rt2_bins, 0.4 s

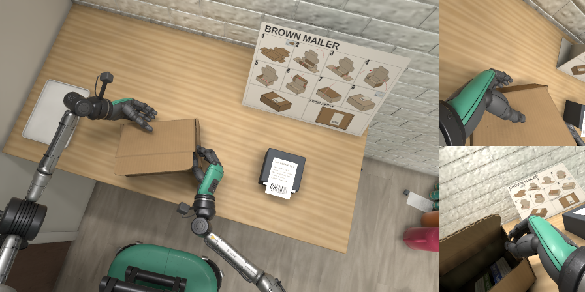R 581 -105 962, 68 63 -37, 73 -62 30, 1, tips 19 40 124, 21 59 127, 4 52 124, -12 48 121, -27 50 110. L 653 60 955, -21 -86 -47, -70 -21 69, 85, tips 15 3 125, 21 -97 126, 4 -97 126, -12 -97 121, -28 -97 106. Base. Camera 381 -216 1874, 25 5 -97, 21 -98 0

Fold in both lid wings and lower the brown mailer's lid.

0 129 126 128 128 128 128 250 130 121 130 128 136 130 128 129 128 128 129 128 128 128 128 126 130 128 128 128 134 29 128 128 128 128 128 128 128 128 128 128 128 128 128 128 128 128 128 128
